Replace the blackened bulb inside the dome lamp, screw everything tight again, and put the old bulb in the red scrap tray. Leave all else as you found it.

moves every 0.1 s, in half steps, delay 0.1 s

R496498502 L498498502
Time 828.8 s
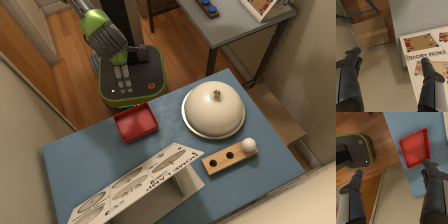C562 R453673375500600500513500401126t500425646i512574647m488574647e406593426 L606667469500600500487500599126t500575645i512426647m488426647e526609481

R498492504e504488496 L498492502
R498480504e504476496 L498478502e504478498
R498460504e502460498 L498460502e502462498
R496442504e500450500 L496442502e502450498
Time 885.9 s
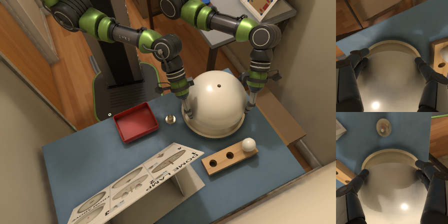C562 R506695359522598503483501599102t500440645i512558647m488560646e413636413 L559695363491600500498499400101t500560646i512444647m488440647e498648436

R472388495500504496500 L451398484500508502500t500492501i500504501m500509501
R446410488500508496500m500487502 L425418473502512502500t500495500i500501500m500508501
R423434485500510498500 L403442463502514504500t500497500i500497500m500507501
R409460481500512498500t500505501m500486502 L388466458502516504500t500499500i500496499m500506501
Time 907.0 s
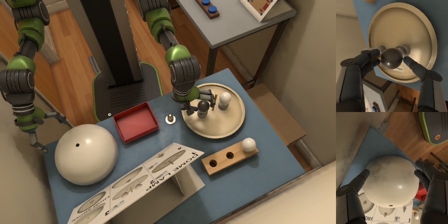C562 R385702331522597492533501594099t500441646i512558647m488558647e361656436 L521702357557582499418557502051t500534645i512466647m488466646e476653439

L504498512500656500500
L504500510500656500500
L506500510500654498500
L506500508500654498500
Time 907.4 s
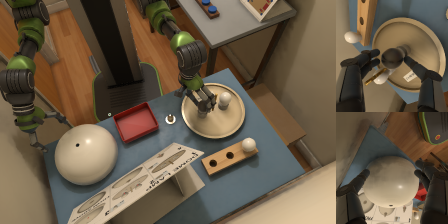C562 R385702331522597491533501594099t500441646i512558647m488558647e361656436 L522702357537582456447557562052t500535645i512466647m488466646e474655449

L510498504500656498500
L510498504502648498500
L508500504502608500500
L504498504502562500500
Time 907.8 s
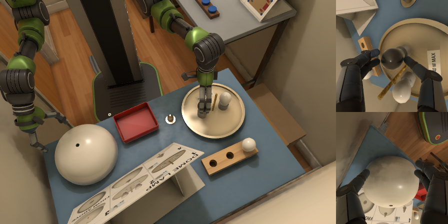C562 R385702331522597491533501594099t500441646i512558647m488558647e361656436 L522702357492582443511558581052t500535645i512466647m488466646e478655447

L500498504
hold
hold
hold
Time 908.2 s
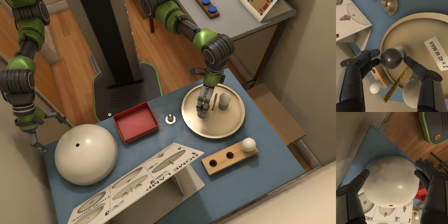C562 R385702331522597491533501594099t500441646i512558647m488558647e361656436 L523702358477582448533557575052t500535645i512466647m488466646e480654444

Lt500496500i500505500m500504500
Lt500493500i500507500m500507500
Lt500493499i500506499m500505500
Lt500498500i500503500m500502500
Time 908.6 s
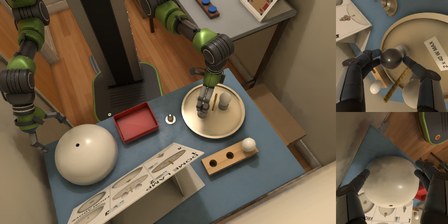C562 R385702331522597492533501594099t500441646i512558647m488558647e361656436 L523702358477582448533557575044t500531645i512470647m488470646e480654444

L498498502500494500500t500495499i500505499m500504499
L494498502500454500500t500484496i500513497m500512497
L490498502500408500500t500474491i500520494m500520495
L486498503500370500500t500472489i500521493m500521494
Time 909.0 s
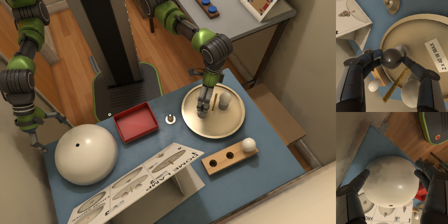C562 R385702331522597492533501594099t500441646i512558647m488558647e361656436 L522702358483582446524557579040t500530645i512472646m488472646e480654445

L486496501498354500500t500472489i500521493
L486496499498348500500m500520494
L488496496498346500500t500473490
L490496494498346500500
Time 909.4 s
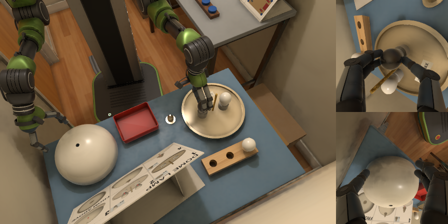C562 R385702331522597491533501594099t500441646i512558647m488558647e361656436 L521702357527582450462557573039t500528644i512473646m488472646e475655449

L492496492498344500500
L494496492498344500500
L496496492498344500500
L498496492498344500500
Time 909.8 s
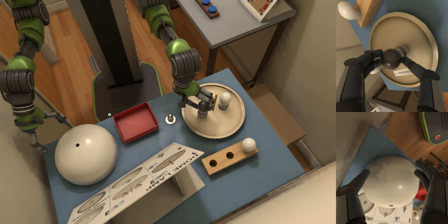C562 R385702330522597492533501594099t500441646i512558647m488558647e361656436 L521702356556582487420557519039t500528644i512473646m488472646e475654443

L500496492498344500500
L502496494500344498500
L504496494500346498500
L506496496500346498500
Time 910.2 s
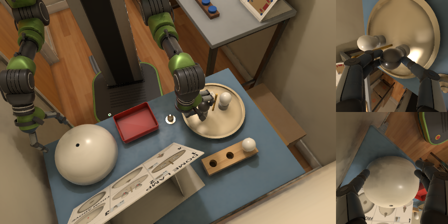C562 R385702330522597492533501594099t500441646i512558647m488558647e361656436 L521702356546582534433557453039t500528644i512473646m488472646e479650429

L508496498500352498500
L506496500500392498500
L502498500500438498500
L500498502500474498500
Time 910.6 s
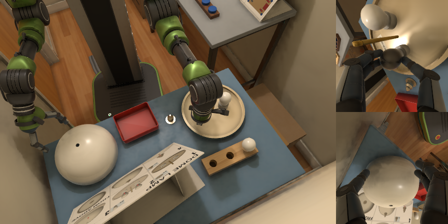C562 R385702330522597492533501594099t500441646i512558647m488558647e361656437 L522702355512582556482557420038t500528644i512473646m488472646e485645419

hold
hold
hold
Lt500480494i500516496m500516496
L496498502502502500500t500493499i500506499m500506499
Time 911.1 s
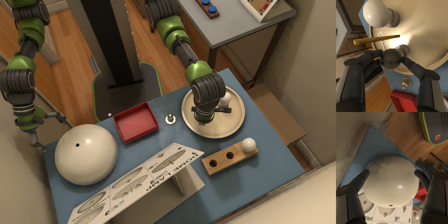C562 R385702331522597492533501594099t500441646i512558647m488558647e361656436 L522702355508582556488557419039t500528644i512473646m488472646e486645419

Lt500501500i500499500m500499500
L496498504502510500500t500502500i500498500m500498500
L494498506502548500500t500503500i500497500m500497500
L490498508500594500500t500504500i500497500m500497500
L490498508500628500500
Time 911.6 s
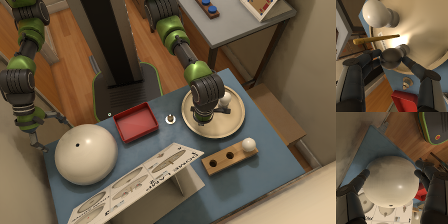C562 R385702331522597492533501594099t500441646i512558647m488558647e361656436 L522701355512582556482557420044t500531644i512469647m488470647e486645419

L488498510500646500500i500497500m500498500
L490498510500652500500m500498500
L492498512500654500500t500501501
L496498512500654500500t500502501
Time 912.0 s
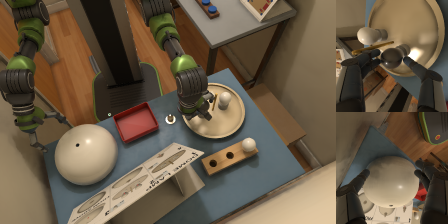C562 R385702331522597492533501594099t500441646i512558647m488558647e361656436 L521701356547582533433557453050t500534644i512467647m488467646e480650428

L499498514500654500500m500499500
L501500514500654500500
L503500514500656500500
L504498512500656500500
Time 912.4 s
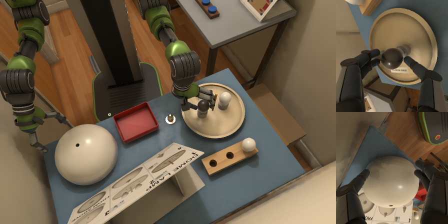C562 R385702331522597492533501594099t500441646i512558647m488558647e361656436 L521701357556582487420557518052t500535645i512466647m488466646e476654442

L504498510500656500500
L506498508502656498500
L506500506500656498500
L508500504500656498500
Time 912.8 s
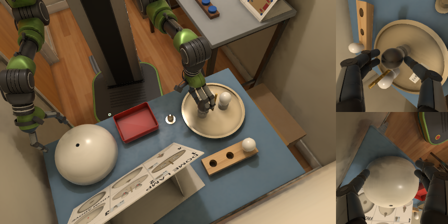C562 R385702331522597491533501594099t500441646i512558647m488558647e361656436 L522701357527582449461557572052t500535645i512466647m488466646e475655449

L510500504500648500500
L508500506502608500500
L504498504
hold
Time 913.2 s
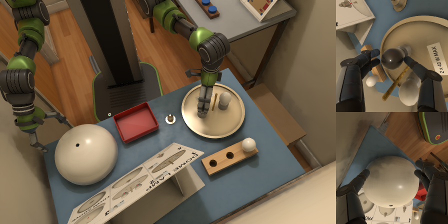C562 R385702331522597492533501594099t500441646i512558647m488558647e361656436 L522701357482582445524558578052t500535645i512466647m488466646e479654445

L498498504500508498500
hold
L498498502
Lt500496500i500504500m500504500
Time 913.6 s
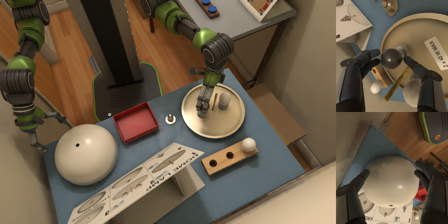C562 R385702331522597491533501594099t500441646i512558647m488558647e361656436 L522701358477582448533557575052t500535645i512466647m488466646e480654444

Lt500492500i500507500m500507500
Lt500493499i500506499m500505499
Lt500498500i500503500m500502500
Lt500498500i500502500m500501500
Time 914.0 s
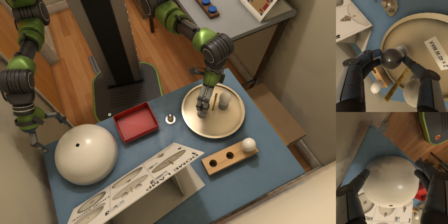C562 R385702331522597491533501594099t500441646i512558647m488558647e361656436 L522701358477582448533557575042t500530646i512471647m488471646e480654444

Lt500487497i500510498m500510498
Lt500476492i500518495m500518495
Lt500471489i500522493m500522494
L498498502500492500500m500521494
L494496502500454500500m500522494
L490496502498408500500
L488496500498372500500
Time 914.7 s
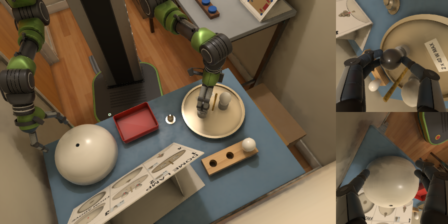C562 R385702331522597492533501594099t500441646i512558647m488558647e361656436 L522701358484582446524557579039t500528645i512473646m488472646e479654445

L488496498498354500500
L488496498498348500500
L488496496498346500500
L490496496498344500500
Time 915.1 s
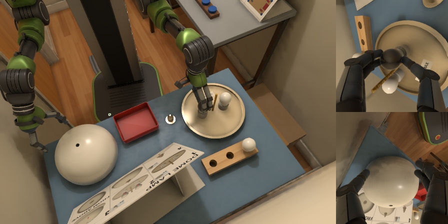C562 R385702331522597491533501594099t500441646i512558647m488558647e361656436 L521701357527582450462557573039t500528645i512473646m488472646e475655449

L492496494498344500500
L494496494498344500500
L496496492498344500500
L498496492498344500500
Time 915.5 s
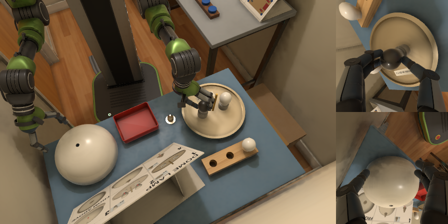C562 R385702330522597492533501594099t500441646i512558647m488558647e361656436 L521701356556582488420557520038t500528645i512473646m488472646e475654443

L500496494498344500500
L502496494498344500500
L504496496498344498500
L508496496500344498500
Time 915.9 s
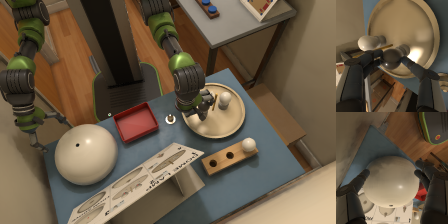C562 R385702330522597492533501594099t500441646i512558647m488558647e361656436 L521701356546582534433557453038t500528644i512473646m488472646e479650429

L508496498500352498500
L506498500500392498500
L502498500500438498500
L500498502
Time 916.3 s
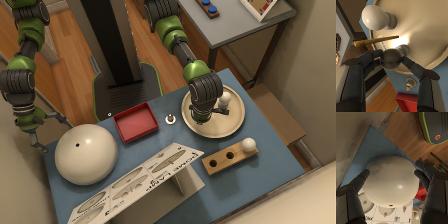C562 R385702330522597492533501594099t500441646i512558647m488558647e361656437 L522701355512582556482557420038t500528644i512473646m488472647e485645419

hold
hold
hold
Lt500480494i500517495m500517495
Lt500493499i500506499m500506499
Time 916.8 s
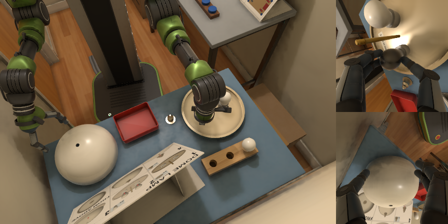C562 R385702331522597492533501594099t500441646i512558647m488558647e361656436 L522701355509582556488557419039t500528644i512473646m488472647e486645419

L498498502502502500500t500501500i500499500m500499500
L496498502502510500500t500502500i500498500m500498500
L494498504500548500500t500503500i500497500m500497500
L490498506500592500500t500504500i500497500m500497500
L490498510500628500500t500505501i500496500m500496500
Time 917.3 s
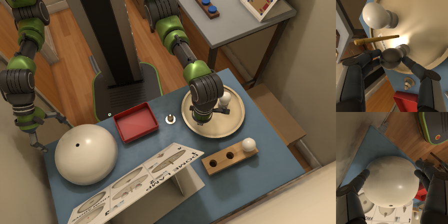C562 R385702331522597492533501594099t500441646i512558647m488558647e361656436 L522701355515582555477557421045t500531645i512469647m488469647e486645419

L488498510500646500500
L490498512500652500500m500498500
L492498512500654500500
L497498514500654500500
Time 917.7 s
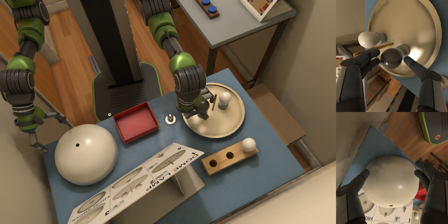C562 R385702331522597492533501594099t500441646i512558647m488558647e361656436 L521701356550582528428557460052t500535646i512466647m488466647e480650428

L499500514500654500500
L501500514500656500500
L502500512500656498500
L504498510500656498500
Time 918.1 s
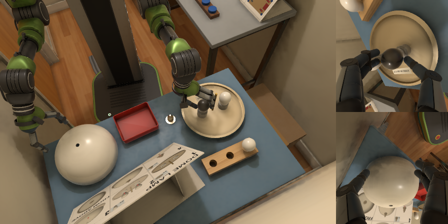C562 R385702331522597492533501594099t500441646i512558647m488558647e361656436 L521701357554582481422557527052t500535646i512466647m488466647e476654442

L504498510500656498500
L506498508502654500500
L508500508502654500500
L510500504502656500500
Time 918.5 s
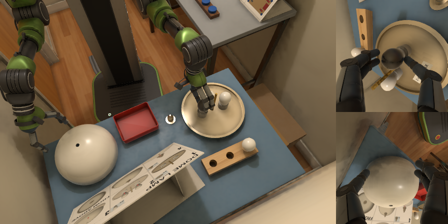C562 R385702331522597491533501594099t500441646i512558647m488558647e361656436 L522701357521582447469558576053t500535646i512466647m488466647e475655450

L510500504500648498500
L506498504500608498500
L502498506500562498500
hold
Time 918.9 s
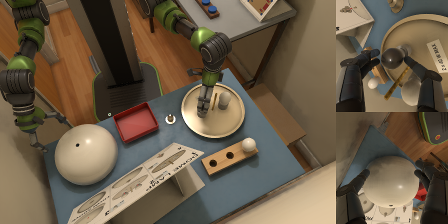C562 R385702330522597492533501594099t500441646i512558647m488558647e361656436 L523701357480582446528558577053t500535646i512466647m488466647e479654445

hold
hold
hold
Lt500496500i500504500m500504500
Lt500492500i500507500m500507500
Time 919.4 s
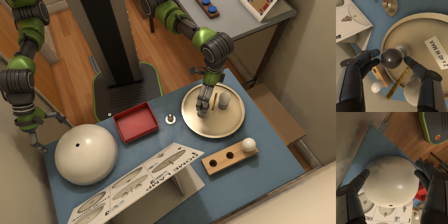C562 R385702331522597491533501594099t500441646i512558647m488558647e361656436 L522701358477582447533557575053t500535646i512466647m488466647e480654445

Lt500492499i500506499m500506499
Lt500499500i500503500m500503500
Lt500498500
Lt500487497i500509498m500509498
Lt500476492i500517495m500517495
Lt500471488i500522493m500522493
L498498500500494500500t500472489
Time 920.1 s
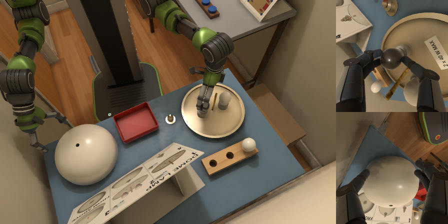C562 R385702331522597491533501594099t500441646i512558647m488558647e361656436 L522701358477582447533557575040t500529645i512472646m488472646e480654445

L494496500500454500500i500522493m500522493
L490496500500408500500
L486496501498370500500
L486496499498354500500
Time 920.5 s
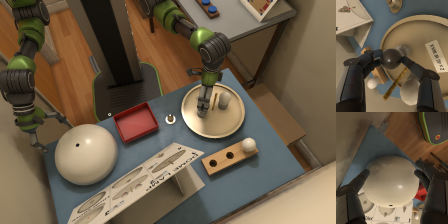C562 R385702331522597491533501594099t500441646i512558647m488558647e361656436 L522701358488582445518557580039t500528645i512472646m488472646e478655446

L486496499498346500500
L488496496498346500500
L490496494498344500500
L492496492498344500500
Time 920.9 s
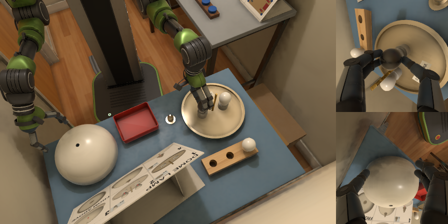C562 R385702331522597491533501594099t500441646i512558647m488558647e361656436 L521701357533582453454557568039t500528645i512472646m488472646e474655449

L494496490498344500500
L496496490496346500500
L500496490496346500500
L502496490498344500500
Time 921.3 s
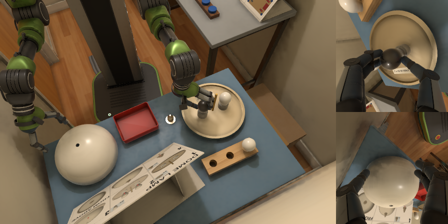C562 R385702330522597492533501594099t500441646i512558647m488558647e361656436 L521701356557582494419557511039t500528644i512472646m488472646e476654439

L504496492498344498500
L508496494500344498500
L510498496500344498500
L512496498500352500500
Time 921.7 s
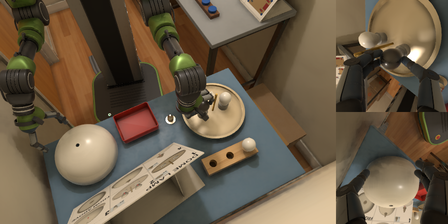C562 R385702330522597492533501594099t500441646i512558647m488558647e361656436 L521700355543582538439557446038t500528644i512473646m488472646e481649426

L508488500500392500500
L506476504500438500500
L502464504
L500458504
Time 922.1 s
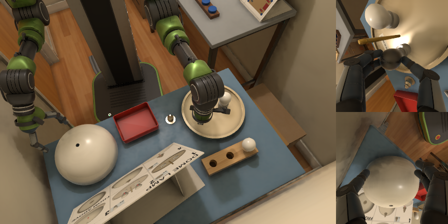C562 R385702330522597492533501594099t500441646i512558647m488558647e361656437 L522699355510582556484557420038t500528644i512473646m488472646e486645418

L500468502
L500480500
hold
hold
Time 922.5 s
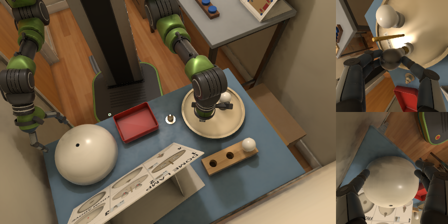C562 R385702331522597491533501594099t500441646i512558647m488558647e361656436 L522694355509582557487557419038t500528644i512473646m488472646e487645418

hold
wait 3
L498500504
hold
hold
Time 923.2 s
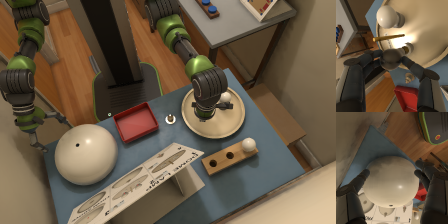C562 R385702331522597492533501594099t500441646i512558647m488558647e361656436 L522694355509582557487558419038t500528644i512473646m488472646e487644418

hold
hold
L498480502
L494460500498504498500
L466440499488522490500
